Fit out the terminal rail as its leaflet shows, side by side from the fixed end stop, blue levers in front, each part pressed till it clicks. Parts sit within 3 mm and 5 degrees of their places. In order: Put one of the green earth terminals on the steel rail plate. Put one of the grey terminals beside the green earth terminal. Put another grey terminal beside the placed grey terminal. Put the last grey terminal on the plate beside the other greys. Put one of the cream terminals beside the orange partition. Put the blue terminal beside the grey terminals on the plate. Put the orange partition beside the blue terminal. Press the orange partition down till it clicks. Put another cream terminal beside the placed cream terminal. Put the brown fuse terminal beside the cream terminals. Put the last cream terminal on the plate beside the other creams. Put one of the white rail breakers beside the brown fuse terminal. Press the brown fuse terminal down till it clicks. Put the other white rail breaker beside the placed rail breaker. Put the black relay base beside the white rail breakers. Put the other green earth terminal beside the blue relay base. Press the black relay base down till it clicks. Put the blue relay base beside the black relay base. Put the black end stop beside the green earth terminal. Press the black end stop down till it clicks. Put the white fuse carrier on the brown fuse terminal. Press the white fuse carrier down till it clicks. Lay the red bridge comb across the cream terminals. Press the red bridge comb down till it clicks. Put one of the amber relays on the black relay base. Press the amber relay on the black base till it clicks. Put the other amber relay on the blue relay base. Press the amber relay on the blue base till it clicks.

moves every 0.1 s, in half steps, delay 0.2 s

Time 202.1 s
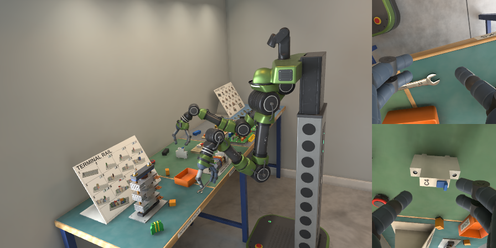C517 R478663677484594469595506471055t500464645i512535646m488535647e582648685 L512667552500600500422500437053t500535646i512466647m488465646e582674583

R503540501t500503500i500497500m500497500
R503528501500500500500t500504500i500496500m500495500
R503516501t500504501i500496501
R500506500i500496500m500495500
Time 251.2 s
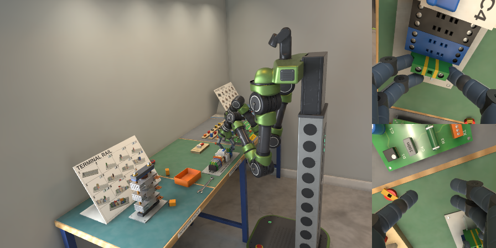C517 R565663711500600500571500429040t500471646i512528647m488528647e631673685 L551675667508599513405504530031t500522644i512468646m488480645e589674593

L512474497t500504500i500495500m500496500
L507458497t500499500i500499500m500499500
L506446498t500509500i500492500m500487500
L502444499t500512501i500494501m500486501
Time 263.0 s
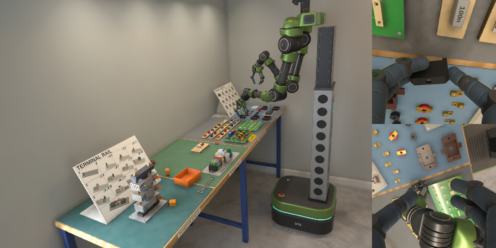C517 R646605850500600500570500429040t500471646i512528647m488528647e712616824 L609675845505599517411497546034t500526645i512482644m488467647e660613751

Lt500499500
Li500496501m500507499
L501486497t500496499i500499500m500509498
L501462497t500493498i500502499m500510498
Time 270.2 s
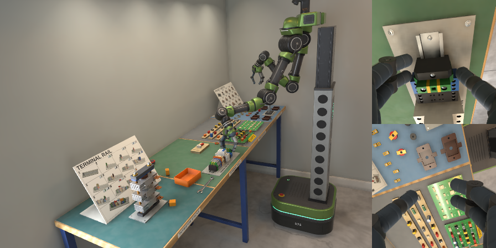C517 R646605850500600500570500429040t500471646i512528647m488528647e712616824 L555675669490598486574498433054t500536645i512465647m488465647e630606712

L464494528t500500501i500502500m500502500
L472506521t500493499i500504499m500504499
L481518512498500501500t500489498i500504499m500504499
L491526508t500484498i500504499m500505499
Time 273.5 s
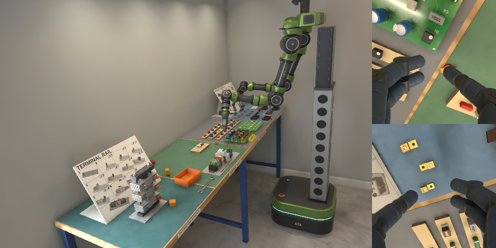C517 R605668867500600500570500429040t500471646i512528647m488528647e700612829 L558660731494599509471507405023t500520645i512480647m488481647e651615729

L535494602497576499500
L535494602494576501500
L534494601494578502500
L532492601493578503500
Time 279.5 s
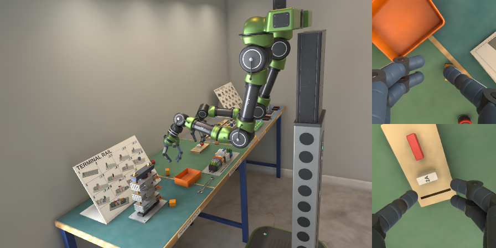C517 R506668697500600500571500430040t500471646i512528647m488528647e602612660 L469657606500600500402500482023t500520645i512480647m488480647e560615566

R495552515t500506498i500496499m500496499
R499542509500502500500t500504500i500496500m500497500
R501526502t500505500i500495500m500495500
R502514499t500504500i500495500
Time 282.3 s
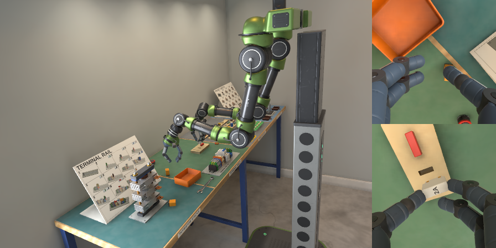C517 R508662692500600500570500429015t500483644i512525647m488507642e604613658 L469657606500600500402500482023t500520645i512480647m488480647e560615565

R564442361496500495500t500525487i500459481m500495498
R571450361496500495500t500521489i500460482m500500501
R580460363496502495500t500520491i500463485m500501501
R586470366494504496500t500518491i500464485m500501501
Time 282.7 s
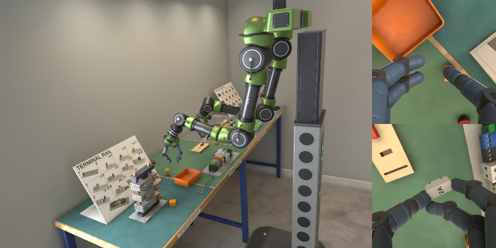C517 R516652672502600499570498429007t500488642i512528648m488497637e610615654 L469657605500600500402500482023t500520645i512480647m488480647e560615565

R586486376t500518492i500462484m500502501
R579506392495506498500t500517493m500502502
R561526417t500516494m500503502
R537538448t500516493i500463484
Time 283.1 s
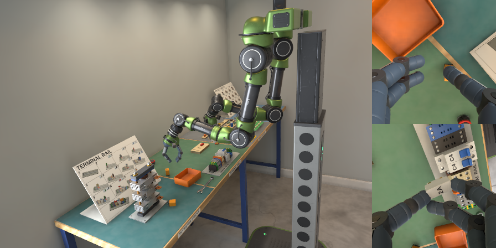C517 R530648651503600497569495428009t500487643i512528648m488498638e621617651 L469657605500600500402500482023t500520645i512480647m488480647e560615566

R517536473t500516494i500467487m500502501
R504524490t500515494i500471489m500502501
Rt500514494i500469487m500503501
Rt500514494i500468487
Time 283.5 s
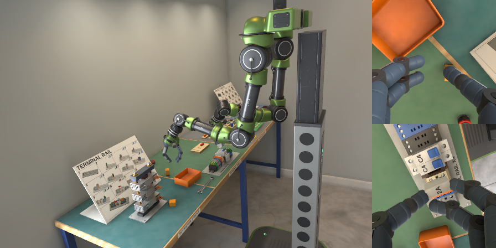C517 R536654642504600496567494426011t500485644i512526648m488501640e627617651 L469657605500600500402500482023t500520645i512480647m488480647e560615566

Rt500513495m500502501
Rt500514494
hold
hold
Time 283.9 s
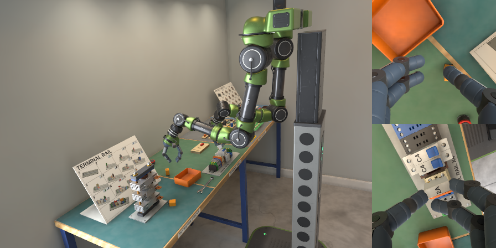C517 R536654641504600495567494426013t500484644i512526648m488503641e627617651 L469657605500600500402500482023t500520645i512480647m488480647e560615566

R503498501
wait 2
R502512499502500499500
R501528497503500497500
R500546496
R501554497
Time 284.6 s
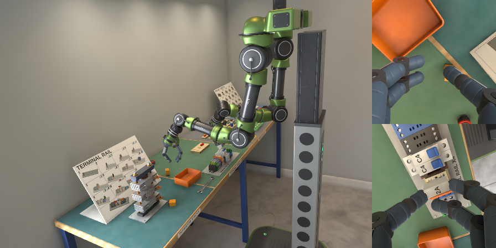C517 R536655642504600496567494426013t500484644i512525647m488503641e627617651 L469657605500600500402500482023t500520645i512480647m488480647e560615566

R503552501
R506544504
R506534504
R505528502
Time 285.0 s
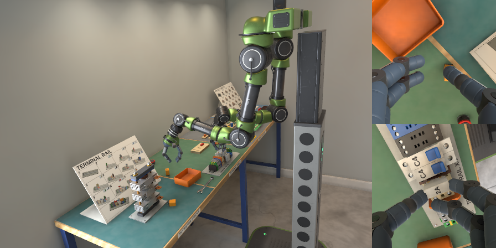C517 R536663641506600497567494426013t500484644i512525647m488503641e628617651 L469657605500600500402500482023t500520645i512480647m488480647e560615566

R504528500
R503528501
R504522500t500516494i500468487m500499499
R504518500
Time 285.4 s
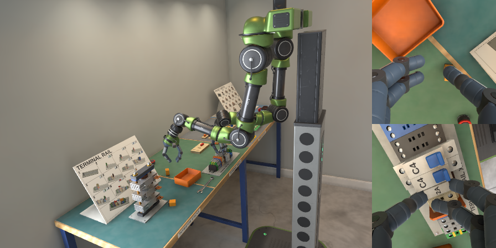C517 R536668642505600497567494426013t500484644i512525647m488503641e629617651 L469657605500600500402500482023t500520645i512480647m488480647e560615566

Rt500517494i500467486m500498499
hold
Rt500523488i500472490m500498499
hold
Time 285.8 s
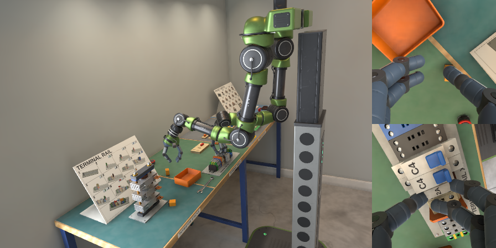C517 R536669642505600497567494426012t500484644i512525647m488502640e628617651 L469657605500600500402500482023t500520645i512480647m488480647e560615566

R507508501t500512496i500484497
R506500500t500497502i500497500m500501501
R506494498t500495502i500498500m500503501
R506494498t500495501i500499499m500504501
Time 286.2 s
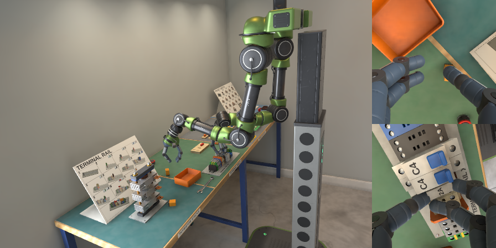C517 R536669642505600496567494426010t500487642i512529647m488501639e629617651 L469657605500600500402500482023t500520645i512480647m488480647e560615566

Rt500495500i500501499m500505500
R504496498t500490501i500506499m500515503
R505488496t500486501i500509500m500521505
R507476495t500485501i500505500m500520505
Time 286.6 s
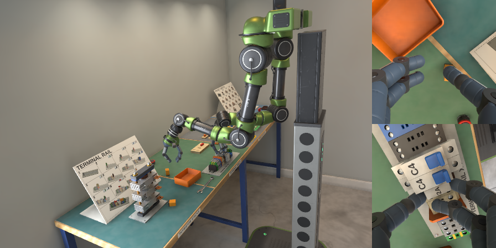C517 R536669642506600497567494426018t500481644i512528647m488504640e629617651 L469657605500600500402500482023t500520645i512480647m488480647e560615566

R511470491503498501500t500493501i500499500m500514503
R521474487507498501500t500499501i500496500m500508502
R528484480512496502500t500502500i500496500
R535492475512496502500
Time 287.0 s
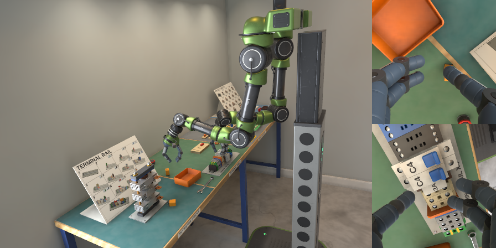C517 R537666641505600497567494426047t500466645i512535647m488526646e629617651 L469657605500600500402500482023t500520645i512480647m488480647e560615566

R534500477512496502500m500501500
R527508482510496503500m500501500
R519516488
R512520493
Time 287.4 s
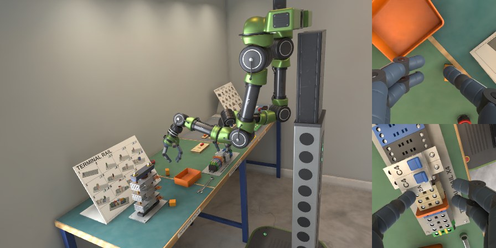C517 R542664637504600504569500428045t500468645i512531647m488530647e633617653 L469657605500600500402500482023t500520645i512480647m488480647e560615566

R508518499
R508520499
R509526501t500500501
R512530502
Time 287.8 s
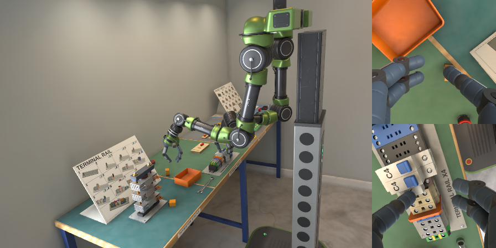C517 R544666636502600506570503429045t500468645i512531647m488530647e634617653 L469657605500600500402500482023t500520645i512480647m488480647e560615566

R512532504
Rt500501502
hold
Rt500503502
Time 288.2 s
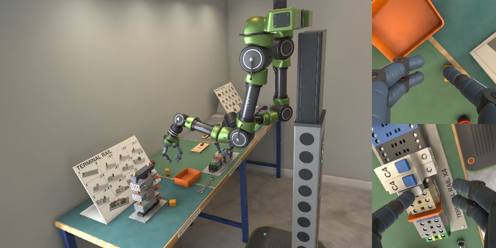C517 R544667636500600508570505429048t500466645i512531647m488530647e635617653 L469657605500600500402500482023t500520645i512480647m488480647e560615566

hold
Rt500503501
R510520503t500504501 L503500503
R508506503 L513502516500506500500
R503488503 L526508537500514500500
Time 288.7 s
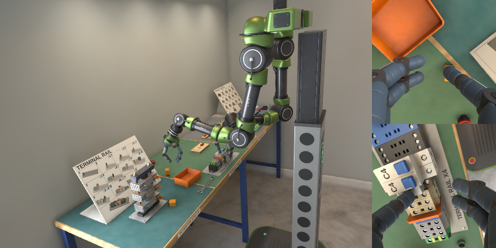C517 R544667636500600508570506429047t500467646i512531647m488530647e635617653 L469657605500600500402500482023t500520645i512480647m488480647e560615566

R503468503 L536514576500526500500
R504448505t500504500 L542520613500536500500
R514426524497500497500t500501500 L545524642500542500500
R529416551495500498500t500498499 L550526653500544500500
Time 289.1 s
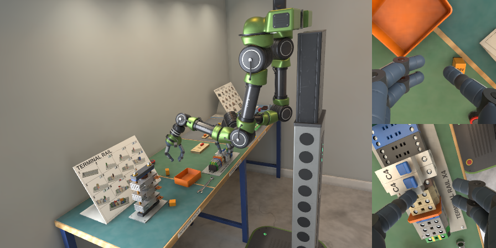C517 R544665636503600507570503429043t500470646i512531647m488530647e635617653 L472659613500600500400500491023t500520645i512480647m488480647e561616566

R547418582493498499500 L554526657500544500500
R558426604492498501500 L558524658502544499500
R561438607493498503500 L565522655502544499500
R555450598496498506500 L570520651502542499500
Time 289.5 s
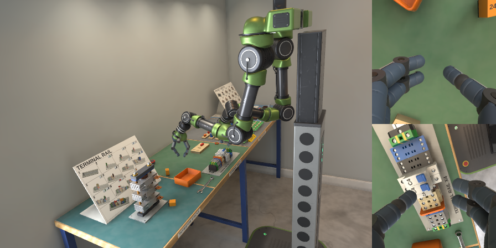C517 R549652645503600503570500429044t500469646i512531647m488530647e638617654 L480664638500600499401500516023t500520645i512480647m488480647e558614573

R541462574498498505500 L569516642502540499500
R526474552 L564512629502534499500
R514484529501500502500 L546508602502526499500
L528506575502518499500
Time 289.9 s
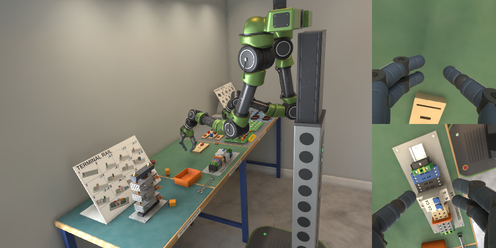C517 R557643662500600500571499430045t500469646i512531647m488530647e651615653 L492667667500600499409500542023t500520645i512480647m488480647e556609588

L513502542
L506500519
hold
hold
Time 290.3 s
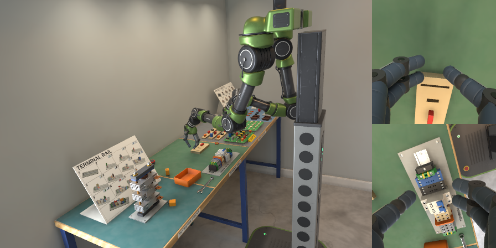C517 R558642664500600500571500430045t500469646i512531647m488530647e652615652 L495668677500600500413500549023t500520645i512480647m488480647e554606594

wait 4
R499500498
hold
hold
hold
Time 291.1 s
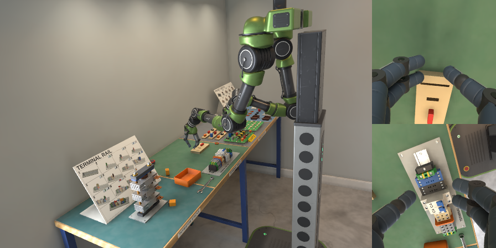C517 R558642664500600500571500430045t500469646i512531647m488530647e652615652 L495668677500600500413500549023t500520645i512480647m488480647e554606594

B500499500
B500492500
B500478500
B500463501
R507500508 B500452501
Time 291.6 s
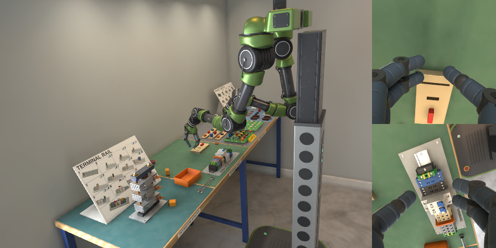C517 R559642666501600501571500430045t500469646i512531647m488530647e653615655 L497668679501600501413500549023t500520645i512480647m488480647e556606597

B500446500
B500446500
B500452501
B500464501
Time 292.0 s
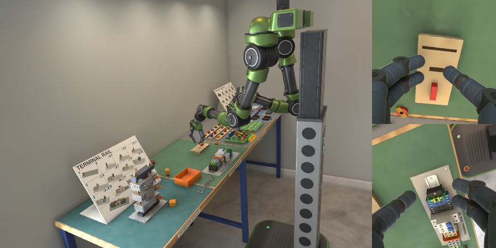C517 R569642683500600500571500430045t500469646i512531647m488530647e661615668 L506668696500600500413500549023t500520645i512480647m488480647e564606610

B500478500
hold
hold
hold
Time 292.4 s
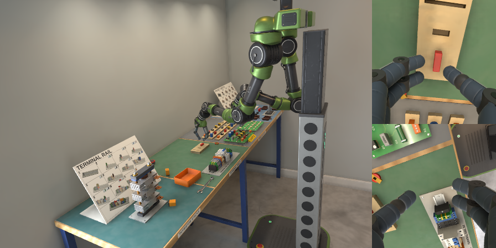C517 R575642695500600500571500430045t500469646i512531647m488530647e668615683 L513668708500600500412500548023t500520645i512480647m488480647e572606624

hold
hold
hold
hold
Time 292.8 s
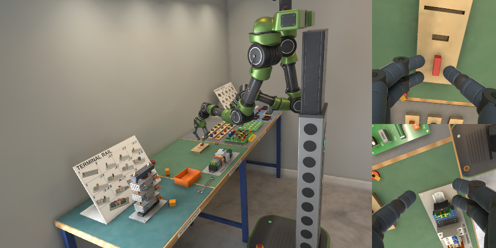C517 R574642693500600500571500430045t500469646i512531647m488530647e669615683 L512668706500600500412500548023t500520645i512480647m488480647e572606624

hold
hold
L500510504500502500500
L502522514500504500500
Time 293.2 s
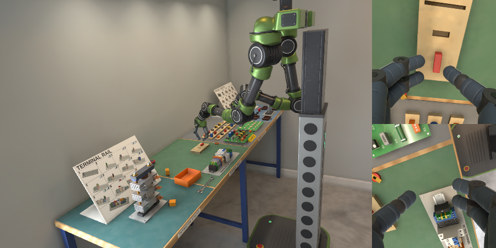C517 R575642694500600500571500430045t500469646i512531647m488530647e669615683 L513668707500600500412500548023t500520645i512480647m488480647e572606624

L503534518500506500500
L502538514t500498500i500503500m500503500
L502540506t500495499i500505499m500504499
L501538502t500497500i500504500m500503500
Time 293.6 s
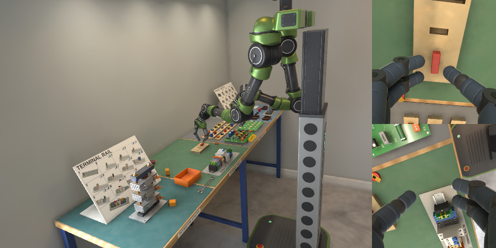C517 R575642694500600500571500430045t500469646i512531647m488530647e669615683 L513673710500600500414501551022t500520645i512481647m488481647e571605627

L502530499t500496500i500505500m500505500
L501518497t500497500
Lt500490496i500508497m500508497
Lt500498500i500501500m500502500
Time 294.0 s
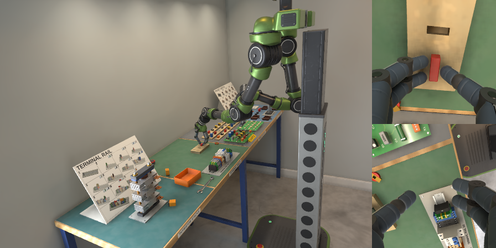C517 R575642694500600500571500430045t500469646i512531647m488530647e669615683 L513679710500600500414501551012t500515645i512486647m488486647e570604628

Lt500497499i500504499m500503499
Lt500492497i500508497m500507498
Lt500486493i500512495m500511495
Lt500488495i500510496m500510496
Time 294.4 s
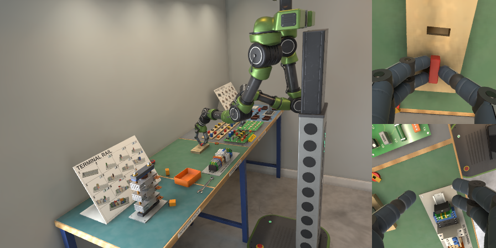C517 R575642694500600500571500430045t500469646i512531647m488530647e669615683 L513679710500600500414500551008t500513645i512488646m488488646e570604628

hold
Li500510496
hold
hold
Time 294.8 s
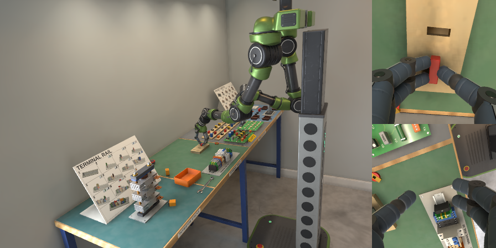C517 R575642694500600500571500430045t500469646i512531647m488530647e669615683 L513679710500600500414500551007t500512644i512488646m488488646e570604628

L502494499
L501488497
L501478497
L501472497
L501468497
L502466495
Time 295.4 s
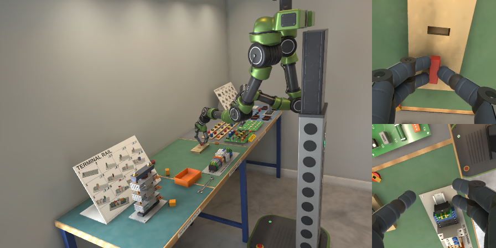C517 R575642694500600500571500430045t500469646i512531647m488530647e669615683 L513676710500600500414500551007t500512644i512488646m488488646e570604627

L502452473
L505434442500498500500
L510426397
L517428361500496500500
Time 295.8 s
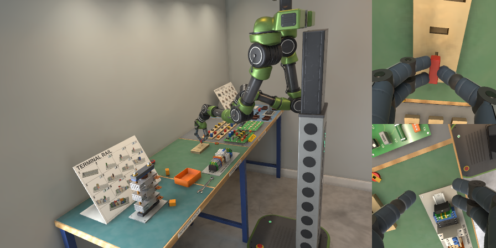C517 R575642694500600500571500430045t500469646i512531647m488530647e669615683 L513669707500600500414500551007t500512644i512488646m488488646e572607623

L527438338
L535446330
L543450329
L551452333
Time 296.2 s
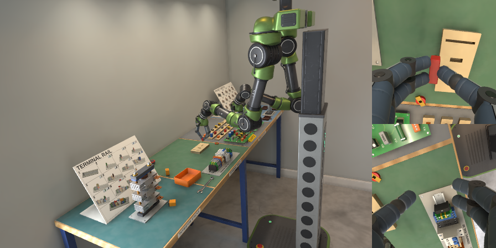C517 R575642694500600500571500430045t500469646i512531647m488530647e669615683 L516659686500600501413500549007t500512644i512488646m488488646e579613609

L559454336
L565456340500502500500
L566464350
L563476369498502501500
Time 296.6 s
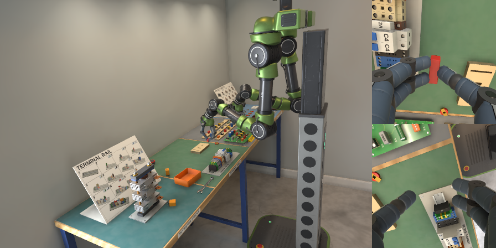C517 R575642694500600500571500430045t500469646i512531647m488530647e669615683 L524651659500600501413500549007t500512644i512488646m488488646e592617589

L548500405
L530522440498500501500
L515524472
L504516490
